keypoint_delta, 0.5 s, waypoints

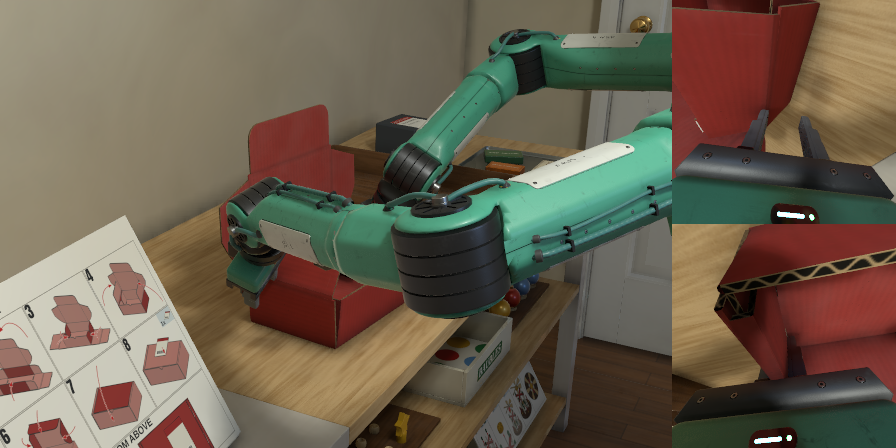R 48 639 1515, -39 89 25, -55 -1 -83, 10. L -97 575 1285, -6 77 63, -46 54 -71, 42. Base. Camera 664, 1 35 94, 100 -2 0

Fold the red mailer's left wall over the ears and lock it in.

R501508499494499499499499507 L521508533484494506488487510 B500500500
